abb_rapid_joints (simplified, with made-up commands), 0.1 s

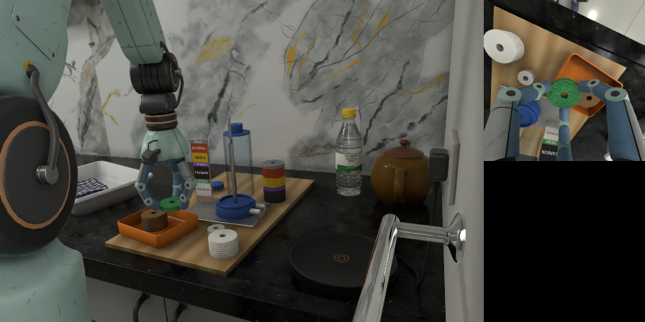R joints -1 22 116 0 36 -61, 421 11 90, -1 0 -100, 46 89 0, 47, tips 0 -32 146, 27 16 146, -28 16 146. Torso joints 286. Base. Camera -265 -252 369, 95 16 -28, 14 -99 -7
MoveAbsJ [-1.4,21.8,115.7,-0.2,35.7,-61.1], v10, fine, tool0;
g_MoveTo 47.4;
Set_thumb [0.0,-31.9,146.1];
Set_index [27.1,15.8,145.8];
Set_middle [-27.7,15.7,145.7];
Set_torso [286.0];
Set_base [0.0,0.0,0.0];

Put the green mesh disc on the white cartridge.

MoveAbsJ [4.3,19.4,120.0,0.4,34.1,-68.2], v300, fine, tool0;
g_MoveTo 32.9;
Set_thumb [0.0,-22.8,143.4];
Set_index [16.1,9.6,141.7];
Set_middle [-15.9,8.8,141.5];
